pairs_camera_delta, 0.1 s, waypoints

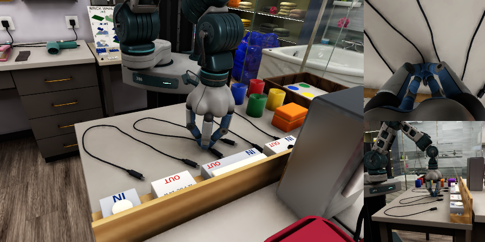R 61 50 570, -5 85 52, 99 12 -11, 0, tips 0 -7 159, 10 0 160, 0 8 160, -10 0 160. Base. Camera 360, 5 -85 -53

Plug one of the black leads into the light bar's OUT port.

position x=+0 y=+1 z=+2 rotation rx=+0.4 ry=-0.5 rz=-0.3 grip=+13 thumb thumb_x=+0 thumb_y=-12 thumb_z=-2 index index_x=+8 index_y=+0 index_z=-3 middle middle_x=+0 middle_y=+11 middle_z=-3 ring ring_x=-9 ring_y=+0 ring_z=-3 | base forward=+1 left=+0 turn_left=+0.0
